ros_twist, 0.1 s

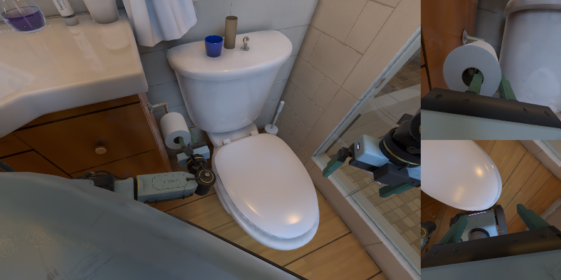R 388 -203 284, 0 0 -100, 0 -100 0, 110. L 450 299 136, 71 71 1, 71 -71 0, 32. Camera 89 31 671, 56 25 -79, 41 -91 0

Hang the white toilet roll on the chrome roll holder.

right_twist: {linear: {x: 0.000, y: 0.000, z: 0.000}, angular: {x: 0.00, y: 0.00, z: 0.00}}
right_gripper: {position: 0.110}
left_twist: {linear: {x: 0.068, y: 0.082, z: 0.000}, angular: {x: 0.00, y: 0.00, z: 0.00}}
left_gripper: {position: 0.028}
